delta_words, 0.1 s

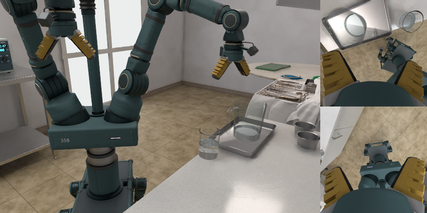R -251 105 661, 0 100 0, -100 0 -9, 87. L 257 205 872, 1 100 0, -92 1 -38, 87. Camera 459, 0 34 94, 100 0 0

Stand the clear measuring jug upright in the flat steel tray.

R right 0 L left 2 up 1 tipaway 0
